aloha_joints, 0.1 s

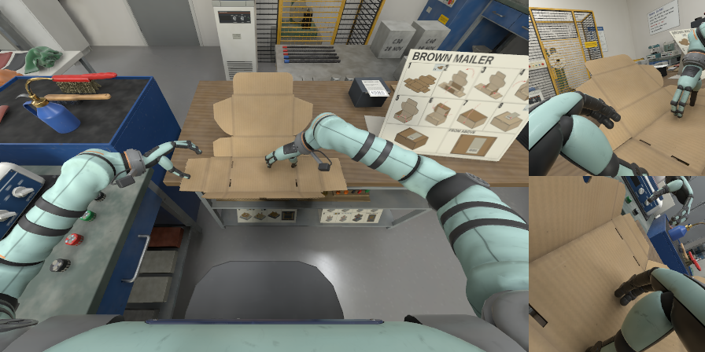R joints 55 44 -51 101 96 -68 -17, 478 -57 874, 17 2 -98, 2 100 3, 65, tips 12 0 105, 16 79 105, 3 76 105. L joints 8 56 -3 122 102 -51 21, 426 204 954, 2 -67 -74, -89 33 -33, 62, tips 13 -2 105, 18 -78 106, 4 -77 105. Torso joints 243. Base. Head 0 50. Camera 130 0 1355, 54 0 -84, 0 -100 0
[0.135, 0.970, -0.059, 2.126, 1.784, -0.896, 0.375, 0.78, 0.013, -0.002, 0.105, 0.018, -0.078, 0.106, 0.004, -0.077, 0.105, 0.964, 0.768, -0.893, 1.766, 1.674, -1.190, -0.303, 0.81, 0.012, 0.000, 0.105, 0.016, 0.079, 0.105, 0.003, 0.076, 0.105, 0.243, 0.000, 0.000, 0.000, 0.000, 0.880]

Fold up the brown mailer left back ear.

[0.209, 1.023, -0.116, 2.083, 1.787, -0.931, 0.569, 0.66, 0.013, -0.010, 0.105, 0.018, -0.073, 0.106, 0.004, -0.074, 0.105, 0.968, 0.761, -0.905, 1.758, 1.660, -1.198, -0.294, 0.62, 0.013, 0.006, 0.105, 0.017, 0.075, 0.106, 0.004, 0.075, 0.105, 0.242, 0.000, 0.000, 0.000, 0.000, 0.880]
